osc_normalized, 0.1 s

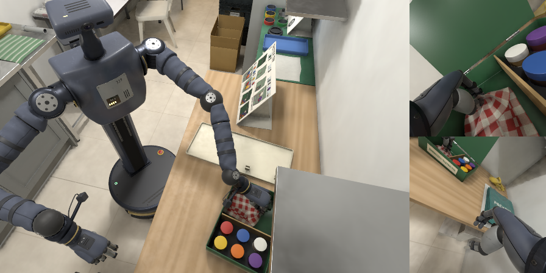R 526 -343 135, 0 0 -100, 91 42 0, 36, tips 15 21 125, 24 72 126, 6 72 125, -10 40 66, -21 38 59. L 792 193 31, 30 12 -95, -88 -36 -33, 0, tips 14 -35 123, 23 -48 125, 6 -47 125, -10 -43 56, -22 -42 51. Base. Camera 874 -206 1002, -44 40 -81, 67 74 0

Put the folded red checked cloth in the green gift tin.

[0.000, 0.000, 0.000, 0.000, 0.000, 0.000, 0.26, 0.000, 0.000, 0.000, 0.000, 0.000, 0.000, 0.000, 0.000, 0.000, 0.000, 0.000, 0.000, 0.000, 0.000, 0.000, 0.048, 0.018, -0.005, 0.008, -0.021, 0.000, 1.00, 0.000, 0.000, 0.000, 0.000, 0.000, 0.000, 0.000, 0.000, 0.000, 0.000, 0.000, 0.000, 0.000, 0.000, 0.000, 0.000, 0.000, 0.000]
